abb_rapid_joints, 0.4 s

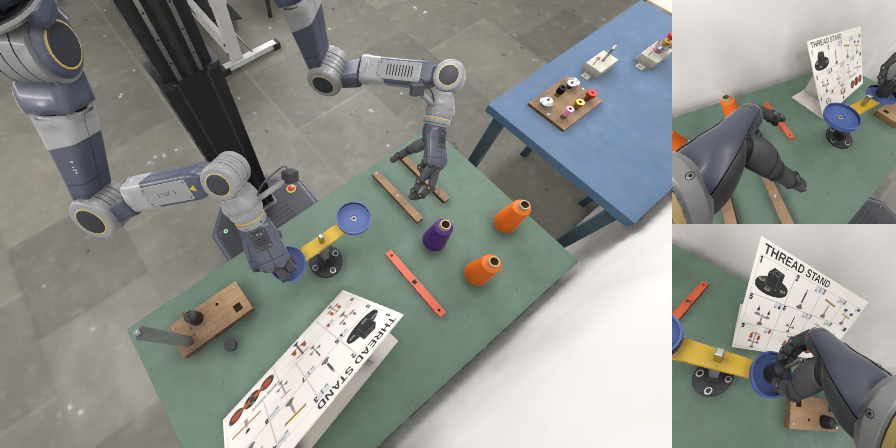R joints 39 28 -83 107 -2 -88 63, 452 -78 207, 0 9 -100, 97 -24 -2, 25, tips 15 26 124, 24 66 125, 6 66 125, -10 41 57, -21 41 52. L joints 53 21 -21 81 58 -93 -28, 454 274 203, -16 -59 -79, -96 26 0, 96, tips 15 11 124, 24 -103 125, 6 -104 125, -10 -40 66, -22 -39 60. Torso joints 691. Base. Camera 699 -112 900, -33 23 -92, 61 79 -1
T_ROB_R: MoveAbsJ [39.5,27.5,-83.1,106.9,-2.0,-87.9,63.4], vmax, fine, tool0;
T_ROB_R: g_MoveTo 24.6;
T_ROB_R: Set_thumb [14.8,26.4,124.0];
T_ROB_R: Set_index [24.3,65.9,125.2];
T_ROB_R: Set_middle [6.0,66.1,124.6];
T_ROB_R: Set_ring [-10.2,40.9,57.2];
T_ROB_R: Set_little [-21.3,40.6,51.7];
T_ROB_L: MoveAbsJ [52.7,21.1,-21.0,80.8,58.3,-93.2,-27.6], vmax, fine, tool0;
T_ROB_L: g_MoveTo 96.0;
T_ROB_L: Set_thumb [15.4,10.5,123.5];
T_ROB_L: Set_index [24.1,-102.7,125.4];
T_ROB_L: Set_middle [6.1,-104.4,125.3];
T_ROB_L: Set_ring [-10.0,-40.0,65.8];
T_ROB_L: Set_little [-21.6,-39.2,59.7];
Set_torso [691.1];
Set_base [0.0,0.0,0.0];

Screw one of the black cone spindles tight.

T_ROB_R: MoveAbsJ [9.9,31.7,-61.4,93.3,-6.4,-113.9,99.4], vmax, fine, tool0;
T_ROB_R: g_MoveTo 28.0;
T_ROB_R: Set_thumb [14.3,24.4,124.3];
T_ROB_R: Set_index [24.2,68.3,125.1];
T_ROB_R: Set_middle [6.0,68.5,124.6];
T_ROB_R: Set_ring [-10.5,41.2,57.0];
T_ROB_R: Set_little [-20.9,40.7,51.5];
T_ROB_L: MoveAbsJ [52.7,20.9,-21.0,80.8,58.3,-93.2,-27.7], vmax, fine, tool0;
T_ROB_L: Set_thumb [15.4,10.0,124.0];
T_ROB_L: Set_index [24.2,-104.7,125.2];
T_ROB_L: Set_middle [6.0,-104.6,125.2];
T_ROB_L: Set_little [-21.4,-39.3,59.8];
Set_base [-0.2,-0.2,0.0];
